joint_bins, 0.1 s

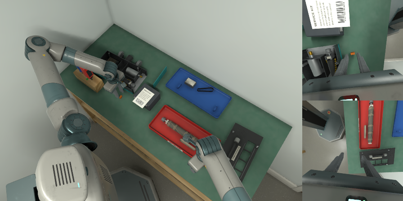R joints 114 21 -105 113 -72 76 -23, 503 -37 266, 0 0 -100, 94 33 0, 72. L joints 54 104 -86 130 75 -61 155, 284 548 57, 0 0 -100, -81 -58 -1, 34. Torso joints 746. Base. Camera 303 -175 1297, 10 43 -89, 93 -36 -7

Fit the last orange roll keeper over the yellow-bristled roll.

128 128 128 128 128 128 128 144 127 126 126 126 127 129 129 67 128 128 128 128
